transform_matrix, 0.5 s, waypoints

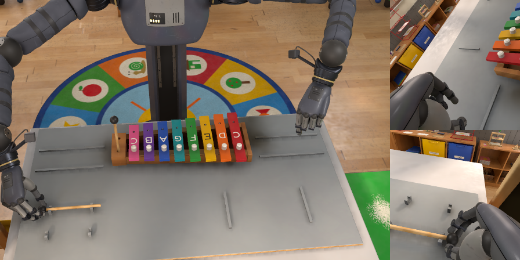R 675 -361 26, 6 50 -87, 99 -12 0, 16, tips 15 32 124, 24 63 125, 6 63 125, -10 40 64, -21 40 58. L 521 375 140, 0 0 -100, -84 55 0, 14, tips 15 -27 124, 15 -68 126, 6 -43 74, -10 -40 66, -22 -39 59. Camera 1476 -10 1104, -70 6 -71, 7 100 1
right matrix: 0.101 0.993 0.059 0.675 0.861 -0.117 0.496 -0.361 0.499 0.000 -0.867 0.026; gripper: 0.016; thumb: 0.015 0.032 0.124; index: 0.024 0.063 0.125; middle: 0.006 0.063 0.125; ring: -0.010 0.040 0.064; little: -0.021 0.040 0.058
left matrix: -0.550 -0.835 -0.002 0.521 -0.835 0.550 0.002 0.375 0.000 0.003 -1.000 0.140; gripper: 0.014; thumb: 0.015 -0.027 0.124; index: 0.015 -0.068 0.126; middle: 0.006 -0.043 0.074; ring: -0.010 -0.040 0.066; little: -0.022 -0.039 0.059

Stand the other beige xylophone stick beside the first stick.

right matrix: 0.019 1.000 0.019 0.666 0.898 -0.025 0.440 -0.352 0.440 0.009 -0.898 0.099; gripper: 0.001; thumb: 0.016 0.042 0.121; index: 0.023 0.057 0.123; middle: 0.006 0.058 0.123; ring: -0.009 0.040 0.059; little: -0.020 0.041 0.055
left matrix: -0.550 -0.835 -0.003 0.521 -0.835 0.550 0.002 0.375 0.000 0.003 -1.000 0.140; little: -0.021 -0.039 0.059
